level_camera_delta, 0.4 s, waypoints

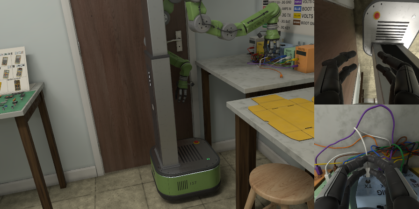R 660 378 1704, 0 100 0, -19 0 98, 0, tips 19 -2 146, 18 7 146, -18 13 145, -18 -8 145. L 96 705 1959, -24 97 -5, 19 0 -98, 50, tips 18 33 146, 18 -33 146, -18 -33 146, -18 33 146. Base. Camera 1305, -4 35 94, 99 10 0

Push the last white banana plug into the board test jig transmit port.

R512502502501500499500t500528481i500460472m500462475r500539473 L499500500500500499501t500500500i500500501m500500501r500500501 B500500500
